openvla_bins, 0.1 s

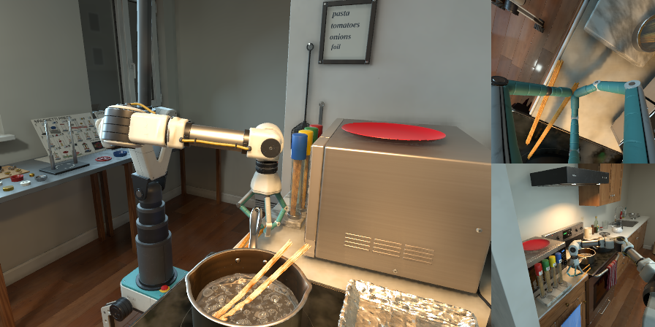R 53 214 897, -2 96 29, 89 14 -43, 3, tips 0 -8 162, 3 6 167, -5 7 167. Base. Camera 1384, 2 -96 -29

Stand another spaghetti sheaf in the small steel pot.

129 126 127 128 128 128 0 128 128 128 128 128 128 128 128 128 128 128 128
